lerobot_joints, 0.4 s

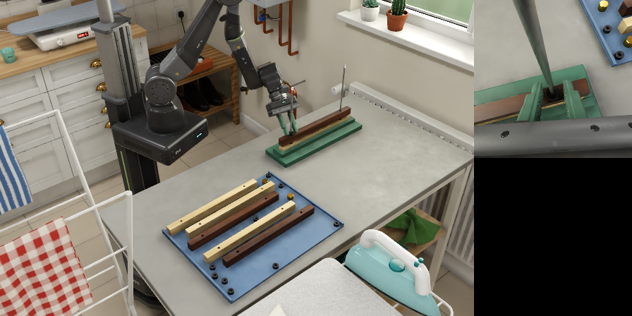R joints -40 46 114 -87 39 -31, 509 191 107, 59 -32 -74, -48 -88 0, 27. Torso joints 509. Base. Camera 1261 -1156 1146, -48 64 -60, 82 57 -4
{"j1.pos": -40.0, "j2.pos": 45.5, "j3.pos": 114.1, "j4.pos": -87.3, "j5.pos": 38.6, "j6.pos": -30.8, "grip.pos": 24, "t1.pos": 508.9, "forward.pos": 0.0, "left.pos": 0.0, "turn_left.pos": 0.0}

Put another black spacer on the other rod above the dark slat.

{"j1.pos": -41.6, "j2.pos": 44.8, "j3.pos": 114.7, "j4.pos": -85.7, "j5.pos": 39.1, "j6.pos": -31.0, "grip.pos": 24, "t1.pos": 508.9, "forward.pos": -0.2, "left.pos": 0.3, "turn_left.pos": 0.0}
